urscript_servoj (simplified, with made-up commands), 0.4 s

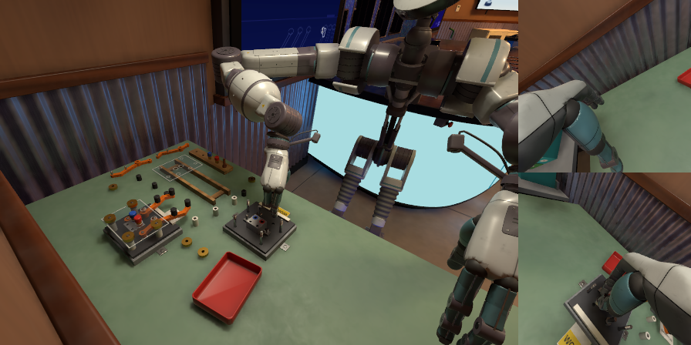R joints 106 60 -94 124 51 -61 59, 656 -177 96, -1 1 -100, 97 26 0, 0, tips 21 47 153, 25 72 155, 9 55 79. L joints 84 40 -42 102 46 -93 39, 811 220 240, 0 0 -100, -100 0 0, 119, tips 21 14 152, 30 -130 154, 6 -130 154. Torso joints 481. Base. Camera 1167 80 600, -70 -43 -56, -55 84 4
right: servoj([1.8451, 1.0478, -1.6363, 2.1564, 0.8867, -1.0676, 1.0273])
right: rq_move(255)
right: set_thumb([0.021, 0.047, 0.153])
right: set_index([0.025, 0.072, 0.155])
right: set_middle([0.009, 0.055, 0.079])
left: servoj([1.4695, 0.7015, -0.7370, 1.7733, 0.7951, -1.6172, 0.6872])
left: rq_move(0)
left: set_thumb([0.021, 0.014, 0.152])
left: set_index([0.030, -0.130, 0.154])
left: set_middle([0.006, -0.130, 0.154])
set_torso([0.481])
set_base([0.000, 0.000, 0.0000])

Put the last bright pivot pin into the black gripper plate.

right: servoj([1.8151, 1.0433, -1.6406, 2.1492, 0.8452, -1.0491, 1.0429])
right: rq_move(254)
right: set_thumb([0.022, 0.057, 0.150])
right: set_index([0.026, 0.063, 0.152])
left: servoj([1.4692, 0.7026, -0.7354, 1.7736, 0.7968, -1.6161, 0.6866])
